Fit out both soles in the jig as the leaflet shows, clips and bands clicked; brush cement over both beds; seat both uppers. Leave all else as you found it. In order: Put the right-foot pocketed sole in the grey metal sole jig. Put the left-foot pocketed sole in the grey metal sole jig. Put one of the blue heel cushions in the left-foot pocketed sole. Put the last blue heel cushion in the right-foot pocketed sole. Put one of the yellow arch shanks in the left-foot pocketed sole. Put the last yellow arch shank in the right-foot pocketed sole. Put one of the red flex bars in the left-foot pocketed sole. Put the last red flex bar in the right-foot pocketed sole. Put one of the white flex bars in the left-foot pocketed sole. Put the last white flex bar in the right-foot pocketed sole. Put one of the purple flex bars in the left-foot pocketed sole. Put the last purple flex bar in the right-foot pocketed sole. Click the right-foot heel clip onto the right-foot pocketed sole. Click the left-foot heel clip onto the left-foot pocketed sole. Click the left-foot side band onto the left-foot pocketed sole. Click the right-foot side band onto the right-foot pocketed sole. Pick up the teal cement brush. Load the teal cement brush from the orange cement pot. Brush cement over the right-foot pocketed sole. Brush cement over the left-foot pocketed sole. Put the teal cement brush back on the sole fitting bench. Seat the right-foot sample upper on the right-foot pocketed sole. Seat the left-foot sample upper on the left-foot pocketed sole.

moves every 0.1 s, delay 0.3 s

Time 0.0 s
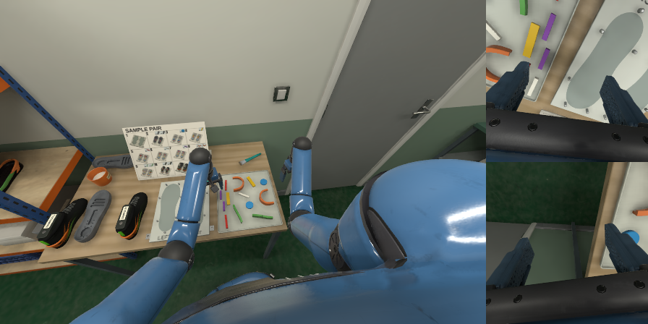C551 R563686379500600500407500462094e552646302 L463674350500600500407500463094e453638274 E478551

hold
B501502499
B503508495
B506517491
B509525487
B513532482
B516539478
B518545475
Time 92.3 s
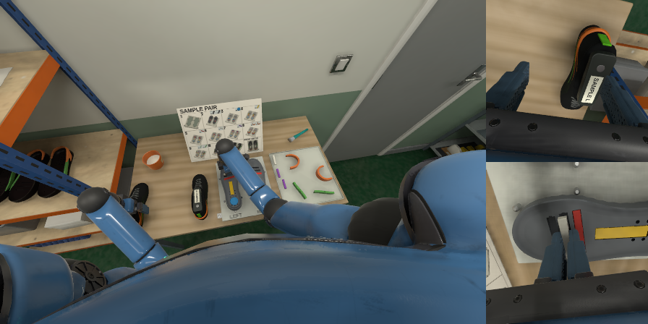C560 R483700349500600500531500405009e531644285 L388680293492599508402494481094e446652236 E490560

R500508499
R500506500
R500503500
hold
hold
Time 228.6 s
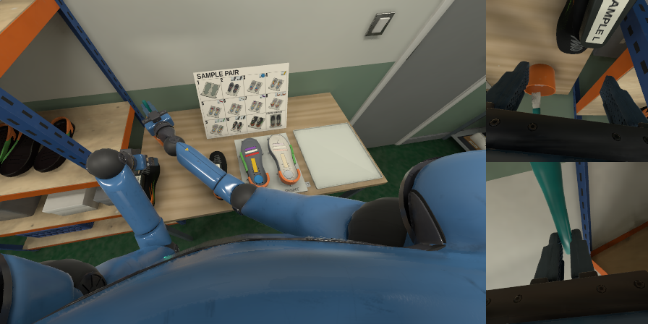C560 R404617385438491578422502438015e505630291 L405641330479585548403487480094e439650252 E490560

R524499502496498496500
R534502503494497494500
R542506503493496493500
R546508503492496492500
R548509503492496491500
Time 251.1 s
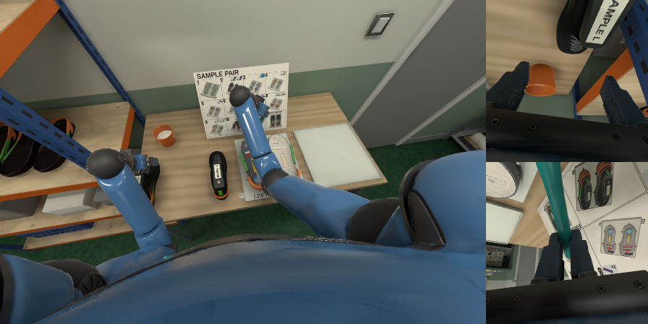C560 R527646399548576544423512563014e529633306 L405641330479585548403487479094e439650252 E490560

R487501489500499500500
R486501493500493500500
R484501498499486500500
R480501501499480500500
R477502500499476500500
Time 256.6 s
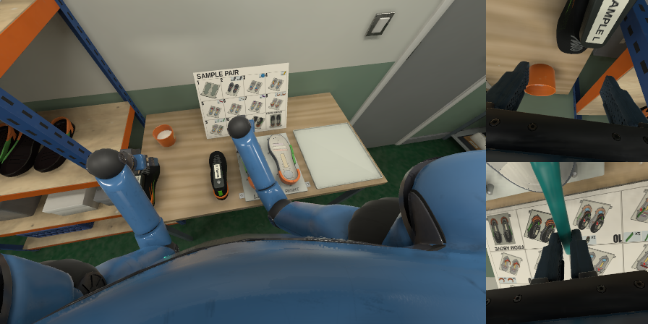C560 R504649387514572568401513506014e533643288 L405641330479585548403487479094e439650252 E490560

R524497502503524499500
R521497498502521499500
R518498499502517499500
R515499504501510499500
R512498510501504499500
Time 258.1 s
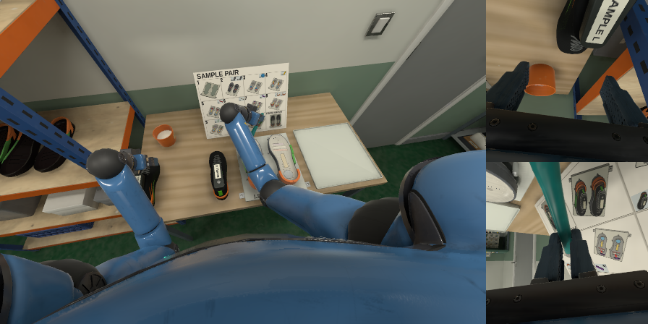C560 R520646394553563556421513560014e528638296 L405641330479585548403487479094e439650252 E490560

R472503485497471501500
R474505476496471501500
R481505469496474501500
R490504466496479501500
R504504463497491501500
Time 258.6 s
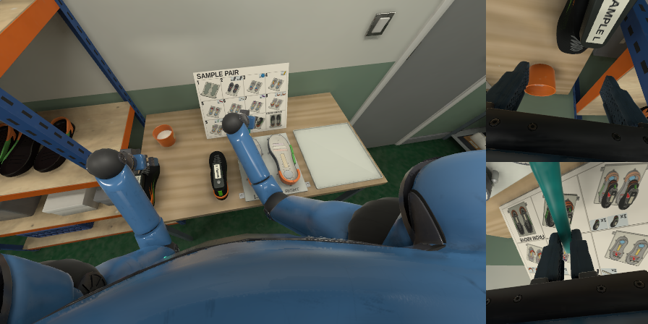C560 R506648389521566572402513516014e534645285 L405641330479585548403487480094e439650252 E490560

R518503461498503502500
R522502460498508502500
R520502461498508502500
R509502465498499502500
R497502470499490503500
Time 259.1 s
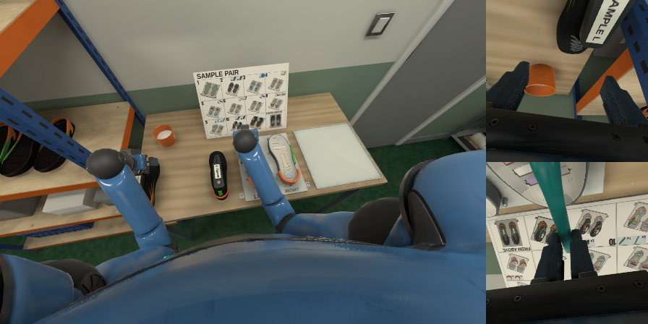C560 R507650369505571571401511496014e543650269 L405641330479585548403487480094e439650252 E490560

R495501477500490501500
R498501483500492500500
R498500487501490500500
R495500489502487499500
R489500489501482499500
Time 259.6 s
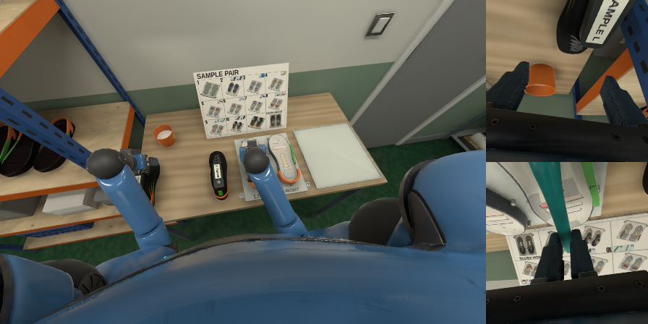C560 R509651353497572569401508487014e552652257 L405641330479585548403487480094e439650252 E490560

R483500489500478500500
R482500488500477500500
R483500487501477499500
R486499487501479499500
R490499488501483499500
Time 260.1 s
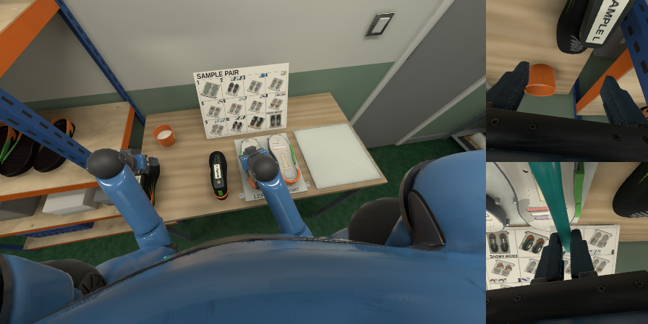C560 R504651347475571566411509456014e556651251 L405641330479585548403487480094e439650252 E490560

R495499493501490499500
R499500497
hold
hold
R494487503501500501500
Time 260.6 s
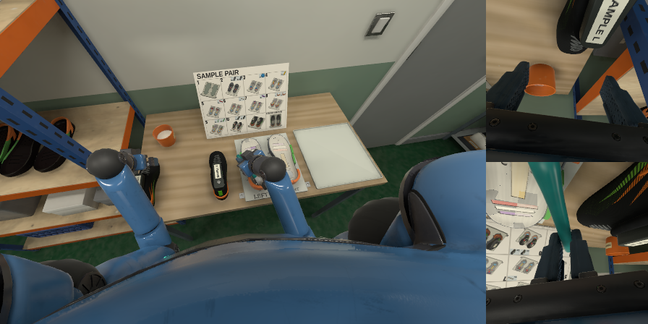C560 R498651341458570557428512432014e557651248 L405641330479585548403487479094e439650252 E490560

R486473507502500503500
R474469512504500506500
R464471517506500508500
R459471519508500509500
R459471519508501509500
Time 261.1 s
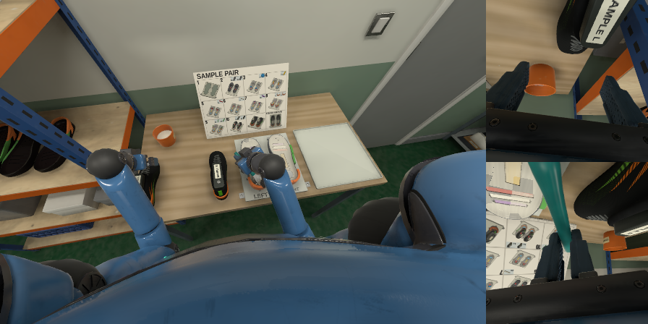C560 R494643343455568559427511432014e552652256 L405641330479585548403487479094e439650252 E490560

R460471519508500509500
R459472519508500509500
R458476520509500509500
R456482520509500510500
R454489521509500510500
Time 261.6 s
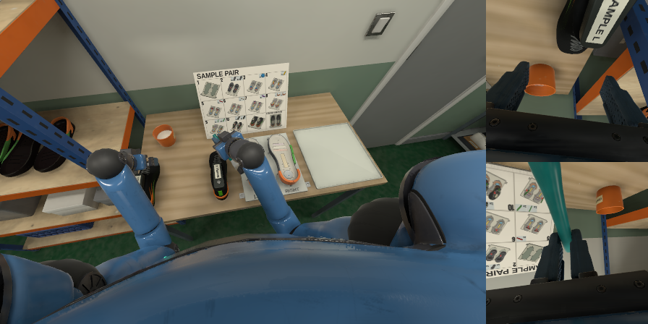C560 R471627354446550567425508434014e541650269 L405641330479585548403487479094e439650252 E490560

R454494521510501510500
R454496521510501510500
R454496521510500510500
R454496521510500510500
R454496522510500510500
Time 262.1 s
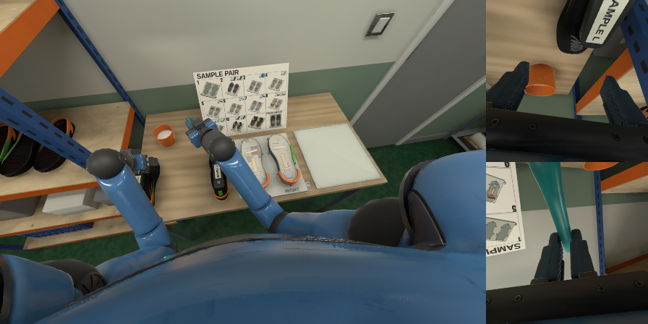C560 R446620365440528575423506436014e530646276 L405641330479585548403487479094e439650252 E490560

R455496522510500509500
R457497520509501509500
R466498515507500507500
R475499510506500505500
R481500508505500504500
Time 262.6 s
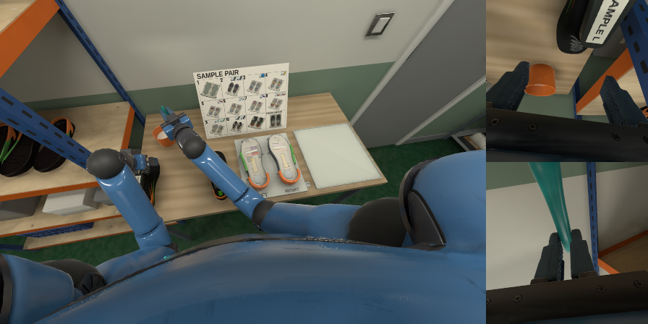C560 R421618377438502578422503438014e515639285 L405641330479585548403487479094e439650252 E490560

R482500508504500504500
R483502508503500503500
R486509506503500503500
R489514505503500502500
R492517503
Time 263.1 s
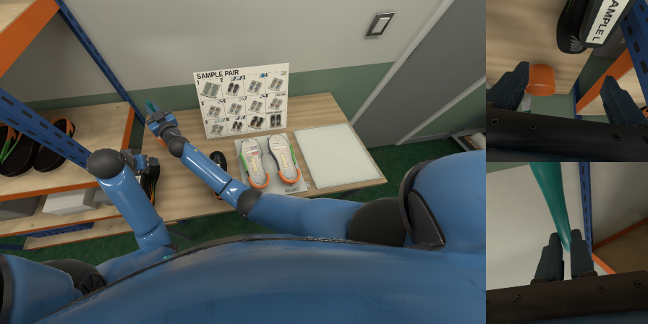C560 R407617383438489578421502438014e506631290 L405641330479585548403487479094e439650252 E490560

R497521501500500501500
R500525500
R500525499
R500523500
R500522500
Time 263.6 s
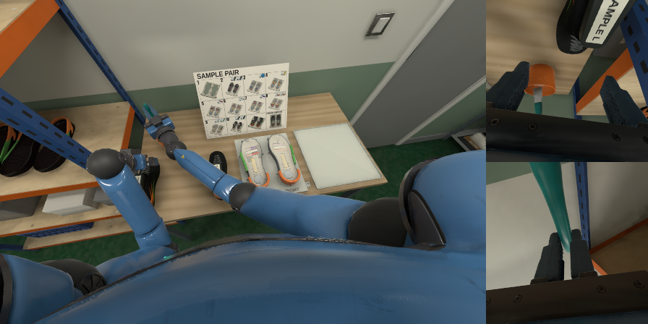C560 R403627385439485578421502438014e503628292 L405641330479585548403487479094e439650252 E490560

R500516500
R500507500
R500495500
R501485500
R501478500
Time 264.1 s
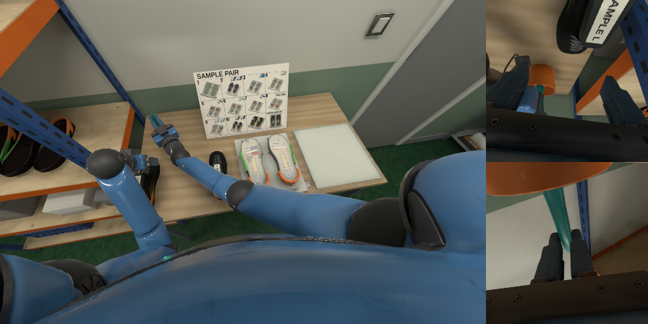C560 R403638385439484578421502438014e501625293 L405641330479585548403487479094e439650252 E490560

R500477500
R500478499
R500479499
R500485499
R500493499501499500500
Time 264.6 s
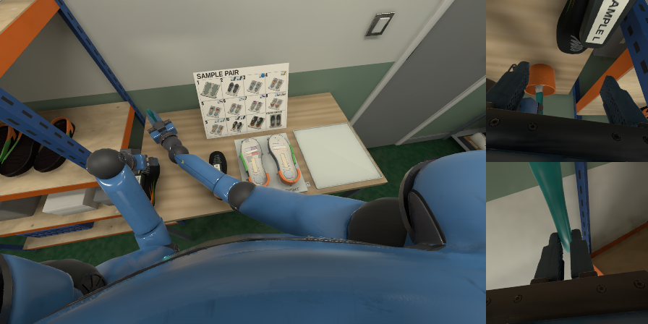C560 R403629385439485578421501438014e503628292 L405641330479585548403487480094e439650252 E490560

hold
hold
hold
hold
hold
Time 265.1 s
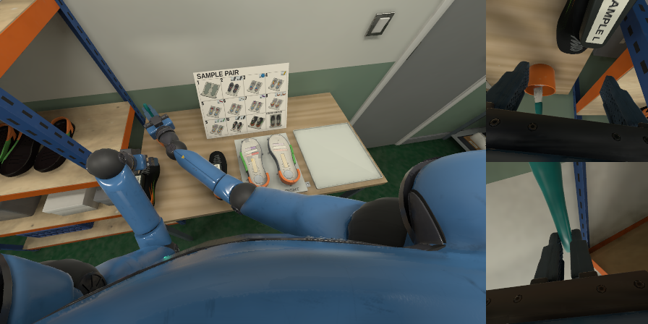C560 R403624385438484577422502438014e503628292 L405641330479585548403487479094e439650252 E490560

hold
R503488500499501500500
R506475500499502499500
R513478499498502498500
R522490499497503498500
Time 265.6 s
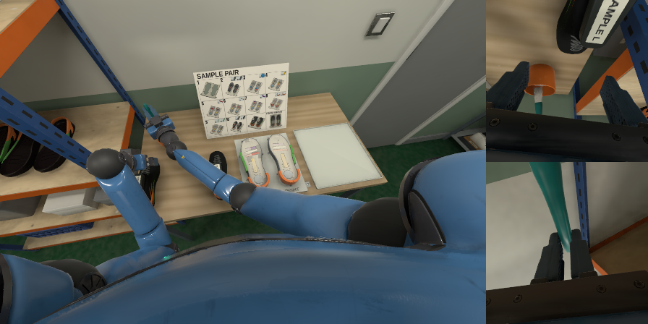C560 R403623385438484577422502438014e504629292 L405641330479585548403487479094e439650252 E490560

R526496498496504497500
R528498498496504497500
R536501498495505496500
R546504498493507494500
R551505496492507494500
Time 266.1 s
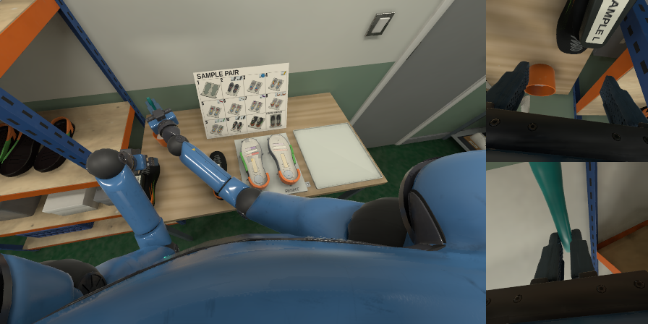C560 R413616384442491581418502442014e510635288 L405641330479585548403487480094e439650252 E490560

R552506496491507495500
R551507497491508495500
R551509497491508495500
R551510497491508495500
R552510497491508495500
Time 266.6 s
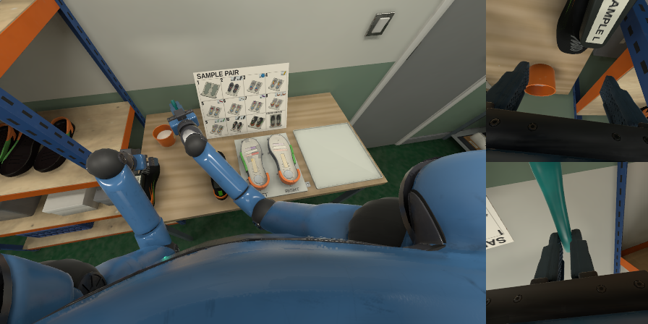C560 R439618382452509587412502452014e524643281 L405641330479585548403487480094e439650252 E490560

R552511497491508496500
R552512497491509496500
R552512497491509496500
R551513496490508496500
R551514496490508496500
